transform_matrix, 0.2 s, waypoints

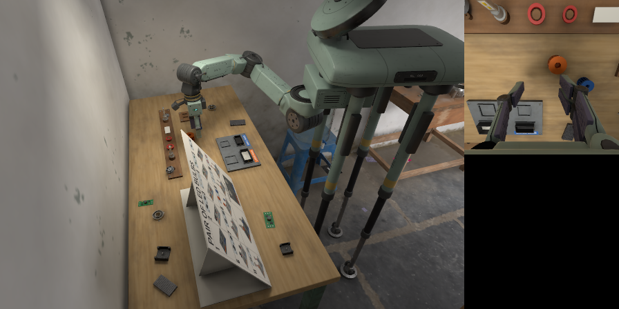R 660 -20 955, -1 1 -100, 25 -97 -1, 64. Base. Camera 506 960 1657, 1 -76 -65, -100 1 -3
matrix: 0.969 0.247 -0.010 0.660 0.247 -0.969 0.006 -0.020 -0.008 -0.009 -1.000 0.955; gripper: 0.064
base: 0.000 0.000 0.000

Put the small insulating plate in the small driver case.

matrix: 0.969 0.246 0.003 0.719 0.246 -0.969 0.000 -0.052 0.003 0.001 -1.000 0.958
